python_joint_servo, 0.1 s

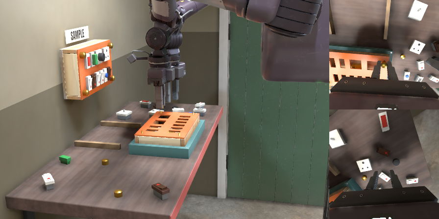R joints 112 51 -127 108 -67 7 -12, 456 -259 62, 0 0 -100, -40 -92 0, 33. L joints 106 -7 -113 81 -68 19 -1, 449 -94 85, 0 0 -100, 1 -100 0, 17. Torso joints 749. Base. Camera 98 1119 432, 26 -93 -28, -96 -26 -3
right.servo_j([1.958, 0.882, -2.223, 1.885, -1.164, 0.125, -0.214])
right.gripper.move(0.033)
left.servo_j([1.842, -0.122, -1.970, 1.406, -1.181, 0.330, -0.022])
left.gripper.move(0.017)
torso.move(0.749)
base.move(0.000, 0.000, 0.000)

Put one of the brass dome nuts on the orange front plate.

left.servo_j([1.835, -0.122, -1.975, 1.406, -1.176, 0.324, -0.023])
left.gripper.move(0.013)
